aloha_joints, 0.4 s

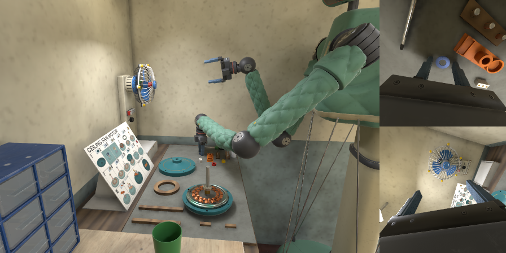R joints 19 -7 -28 134 -21 -76 78, 700 1 1347, 98 11 -16, -10 -42 -90, 110. L joints 43 14 -65 82 44 -91 86, 752 -57 844, 0 0 -100, -50 87 0, 48. Torso joints 901. Base. Camera 402 1270 1403, 30 -92 -27, -95 -31 0
[0.756, 0.252, -1.137, 1.426, 0.766, -1.586, 1.509, 0.44, 0.326, -0.114, -0.482, 2.342, -0.374, -1.320, 1.366, 1.00, 0.901, 0.000, 0.000, 0.000]

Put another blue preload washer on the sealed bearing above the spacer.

[0.755, 0.252, -1.137, 1.425, 0.767, -1.586, 1.508, 0.07, 0.327, -0.114, -0.481, 2.342, -0.373, -1.320, 1.366, 1.00, 0.901, 0.000, 0.000, 0.000]
